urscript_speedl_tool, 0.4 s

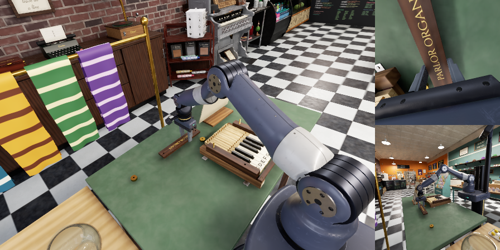R -50 678 769, 0 100 0, -71 0 70, 43. Base. Camera 712, -4 61 79, 100 6 0

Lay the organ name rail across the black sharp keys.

speedl(in_tool([0.004, -0.123, -0.164, -0.01, -0.01, 1.28]), a=5)
rq_move(181)
set_base([0.000, 0.000, 0.000])
